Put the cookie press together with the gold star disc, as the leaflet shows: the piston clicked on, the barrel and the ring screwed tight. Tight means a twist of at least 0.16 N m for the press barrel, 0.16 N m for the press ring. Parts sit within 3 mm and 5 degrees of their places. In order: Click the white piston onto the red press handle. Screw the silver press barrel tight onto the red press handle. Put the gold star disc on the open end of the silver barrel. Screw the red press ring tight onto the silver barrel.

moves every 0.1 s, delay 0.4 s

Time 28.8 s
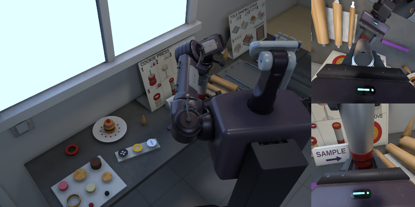C544 R559774546447521582584500554055e659723469 L561746542500600500445500417053e529654474

hold
hold
L499499498501488500500
L499499498501467500500
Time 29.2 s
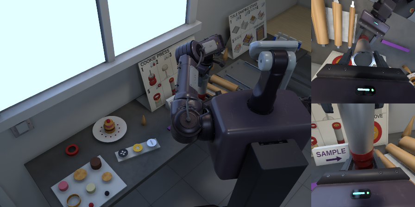C544 R559774546447521582584500554055e660723469 L561747542500600499445499417067e530654474

L499499498500453499500
L499499498500450499500
L499500498500449500500
L499500498500449500500
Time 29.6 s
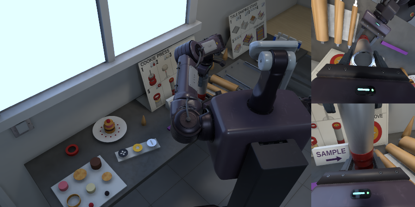C544 R559774546447521582584500554055e660723469 L561747542499600500457500410064e529654474

L499499497500449500500
L499499497500449500500e504508501
L499500498500450500500e506503500
L499500498500450500500
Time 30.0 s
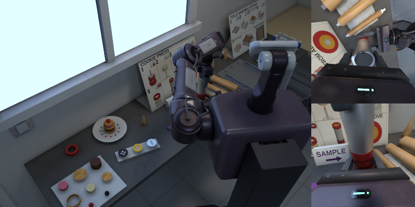C544 R559774546447521582584500554055e660723469 L561747542500600500533500406064e528659475

L499499498500449500500e506503500
L499500497500449500500
L499499497500449500500e504501500
L498500497500448500500
